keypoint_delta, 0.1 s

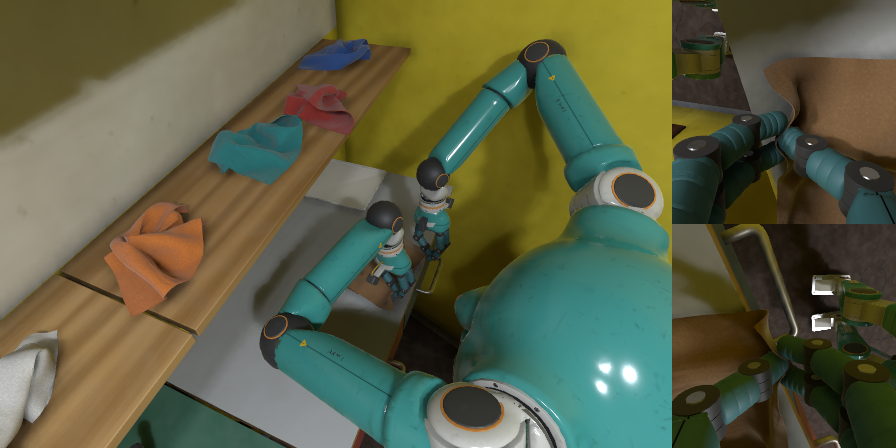R 183 799 665, 5 99 -13, 74 -12 -66, 0, tips 0 -6 146, 12 4 147, -12 4 148. L 86 798 560, 14 99 -2, -75 11 66, 0, tips 0 5 147, 12 -6 147, -12 -5 147. Base. Camera 1659, -5 71 70, 100 7 0

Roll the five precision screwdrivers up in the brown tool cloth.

R500502500501500499501500499t500508497i500494497m500492497 L501501499497501502504499496t500490496i500507497m500507497 B500500500
